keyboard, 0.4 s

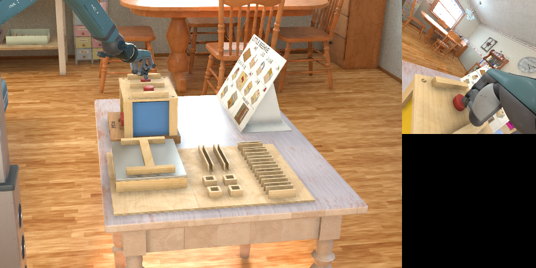R -181 616 2097, 20 93 29, 54 -36 76, 0, tips 21 44 80, 17 47 124, 6 43 74. Base. Camera 804, 1 37 93, 100 -2 0

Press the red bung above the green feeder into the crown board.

> d5 r55 s24 e2
